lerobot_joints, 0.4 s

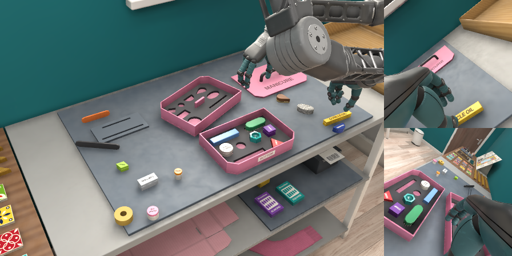R joints -21 10 -59 111 8 -62 -38, 100 132 887, 0 0 -100, -2 100 0, 73, tips 15 3 124, 24 91 126, 6 91 125, -10 40 66. L joints -44 12 -74 89 -82 -71 97, -82 -60 834, 0 0 -100, -100 6 0, 27, tips 15 -26 125, 24 -68 125, 6 -68 126, -10 -40 66. Torso joints 533. Base. Camera -688 843 1560, 66 -40 -64, -52 -86 0
{"right_j1.pos": -21.0, "right_j2.pos": 9.6, "right_j3.pos": -59.4, "right_j4.pos": 111.3, "right_j5.pos": 8.4, "right_j6.pos": -61.6, "right_j7.pos": -37.7, "right_grip.pos": 77, "right_thumb_x.pos": 15.0, "right_thumb_y.pos": 2.5, "right_thumb_z.pos": 124.4, "right_index_x.pos": 24.0, "right_index_y.pos": 90.7, "right_index_z.pos": 125.7, "right_middle_x.pos": 6.0, "right_middle_y.pos": 91.3, "right_middle_z.pos": 125.3, "right_ring_x.pos": -9.8, "right_ring_y.pos": 40.2, "right_ring_z.pos": 65.9, "left_j1.pos": -44.4, "left_j2.pos": 11.8, "left_j3.pos": -74.4, "left_j4.pos": 89.2, "left_j5.pos": -81.9, "left_j6.pos": -70.7, "left_j7.pos": 97.2, "left_grip.pos": 28, "left_thumb_x.pos": 15.1, "left_thumb_y.pos": -26.1, "left_thumb_z.pos": 124.5, "left_index_x.pos": 24.0, "left_index_y.pos": -67.7, "left_index_z.pos": 125.4, "left_middle_x.pos": 5.9, "left_middle_y.pos": -67.5, "left_middle_z.pos": 125.5, "left_ring_x.pos": -10.0, "left_ring_y.pos": -40.4, "left_ring_z.pos": 65.8, "t1.pos": 533.2, "forward.pos": 0.0, "left.pos": 0.0, "turn_left.pos": 0.0}

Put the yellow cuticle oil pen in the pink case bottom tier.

{"right_j1.pos": -21.0, "right_j2.pos": 9.6, "right_j3.pos": -59.4, "right_j4.pos": 111.3, "right_j5.pos": 8.4, "right_j6.pos": -61.6, "right_j7.pos": -37.7, "right_grip.pos": 76, "right_thumb_x.pos": 15.0, "right_thumb_y.pos": 2.8, "right_thumb_z.pos": 124.4, "right_index_x.pos": 23.9, "right_index_y.pos": 90.9, "right_index_z.pos": 125.7, "right_middle_x.pos": 6.0, "right_middle_y.pos": 91.5, "right_middle_z.pos": 125.3, "right_ring_x.pos": -9.8, "right_ring_y.pos": 40.7, "right_ring_z.pos": 65.9, "left_j1.pos": -42.6, "left_j2.pos": 10.8, "left_j3.pos": -73.6, "left_j4.pos": 84.9, "left_j5.pos": -81.3, "left_j6.pos": -68.6, "left_j7.pos": 100.3, "left_grip.pos": 27, "left_thumb_x.pos": 15.1, "left_thumb_y.pos": -26.3, "left_thumb_z.pos": 124.5, "left_index_x.pos": 23.9, "left_index_y.pos": -67.1, "left_index_z.pos": 125.4, "left_middle_x.pos": 5.9, "left_middle_y.pos": -67.5, "left_middle_z.pos": 125.6, "left_ring_x.pos": -9.9, "left_ring_y.pos": -40.4, "left_ring_z.pos": 65.9, "t1.pos": 533.2, "forward.pos": 0.0, "left.pos": 0.1, "turn_left.pos": 0.0}
